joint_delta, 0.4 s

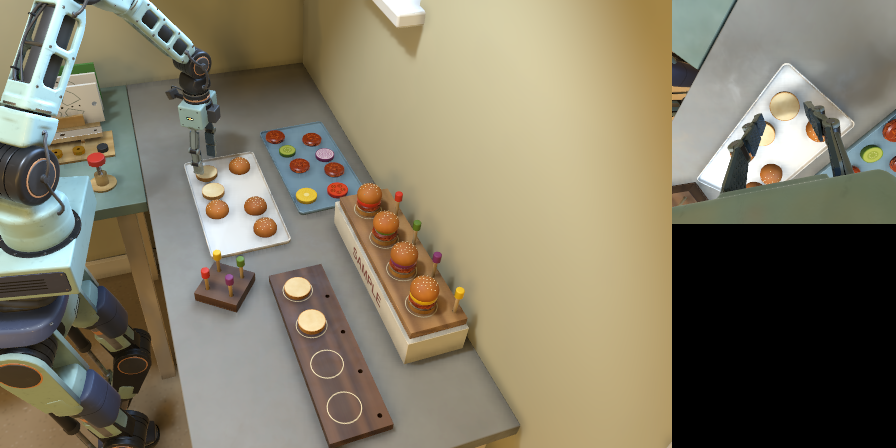R joints -63 40 -14 105 15 37 64, 331 385 67, 0 0 -100, 41 91 0, 69. Torso joints 427. Base. Camera 426 -918 1044, 15 71 -69, 99 -16 4

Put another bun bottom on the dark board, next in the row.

R502502504501503494498500 B500500500
